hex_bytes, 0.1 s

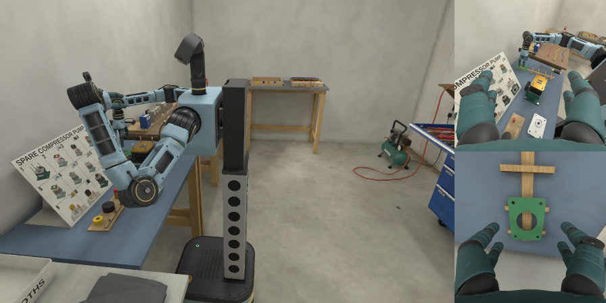R -601 580 1410, -4 100 -1, 8 -1 -100, 95, tips 18 -56 131, 19 55 131, -19 55 131, -19 -55 131. L -439 247 931, -22 36 91, 94 -16 30, 112, tips 19 66 131, 19 -66 131, -19 -66 131, -19 66 131. Base. Camera 667, 0 42 91, 100 0 0

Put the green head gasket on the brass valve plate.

7F67F183B80081080B268800800800800800800800800800800800800800800800800800800000800800800800800800800800800800800800800800800
